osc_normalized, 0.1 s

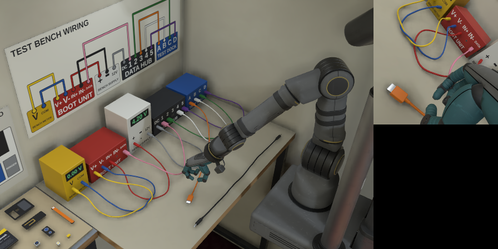R 365 207 49, -6 4 -100, 96 26 -5, 3, tips 15 28 90, 15 51 92, 6 36 62. Base. Camera -174 989 995, 47 -64 -61, -80 -60 2

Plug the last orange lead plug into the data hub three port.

[0.003, 0.005, -0.007, 0.000, 0.000, 0.000, 0.87, 0.000, -0.010, 0.002, 0.000, 0.014, 0.001, 0.000, 0.000, 0.000, 0.000, 0.000, 0.000]
